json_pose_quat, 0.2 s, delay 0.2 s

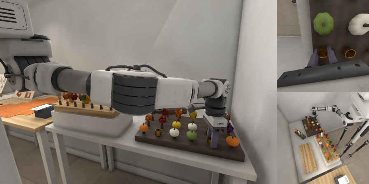R 677 -438 44, 0 1 -100, 85 52 1, 28. Base. Camera 117 -538 382, 74 63 -23, 64 -77 -5
{"arm": {"position": [0.677, -0.438, 0.044], "rotation": [0.001, -0.488, -0.873, -0.004], "gripper": 0.028}, "base": [0.000, 0.000, 0.000]}

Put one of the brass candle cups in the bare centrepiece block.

{"arm": {"position": [0.677, -0.439, 0.050], "rotation": [0.002, -0.488, -0.873, -0.004], "gripper": 0.023}}
